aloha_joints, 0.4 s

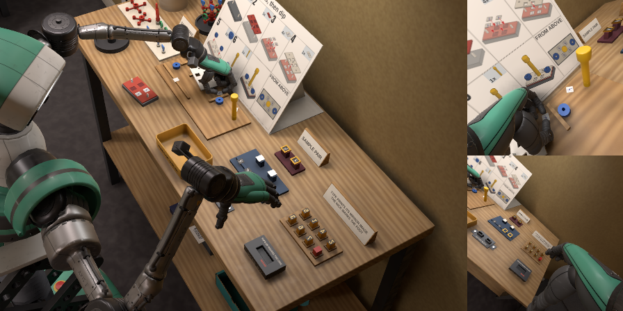R joints -48 77 107 112 95 -99 10, 364 -472 262, 0 0 -100, 100 0 0, 96, tips 15 -12 123, 21 106 124, 4 106 125, -13 107 122, -28 104 102. L joints 103 25 -98 61 97 -46 12, 700 62 3, -8 -15 -98, -90 44 1, 4, tips 18 -33 106, 18 -60 108, 7 -44 69, -10 -41 61, -21 -40 55. Torso joints 178. Base. Camera -128 -1064 1292, 41 52 -75, 79 -61 1
[1.795, 0.433, -1.717, 1.062, 1.700, -0.796, 0.208, 0.04, 0.018, -0.033, 0.106, 0.018, -0.060, 0.108, 0.007, -0.044, 0.069, -0.010, -0.041, 0.061, -0.021, -0.040, 0.055, -0.839, 1.351, 1.870, 1.950, 1.663, -1.727, 0.170, 1.00, 0.015, -0.012, 0.123, 0.021, 0.106, 0.124, 0.004, 0.106, 0.125, -0.013, 0.107, 0.122, -0.028, 0.104, 0.102, 0.178, 0.000, 0.000, 0.000]

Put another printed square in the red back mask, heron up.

[1.826, 0.448, -1.718, 1.071, 1.760, -0.828, 0.141, 0.00, 0.019, -0.044, 0.101, 0.020, -0.048, 0.103, 0.007, -0.044, 0.065, -0.011, -0.043, 0.058, -0.021, -0.041, 0.053, -0.838, 1.352, 1.870, 1.950, 1.663, -1.727, 0.171, 1.00, 0.015, -0.012, 0.123, 0.021, 0.106, 0.124, 0.004, 0.106, 0.125, -0.013, 0.107, 0.122, -0.028, 0.104, 0.102, 0.178, 0.000, 0.000, 0.000]
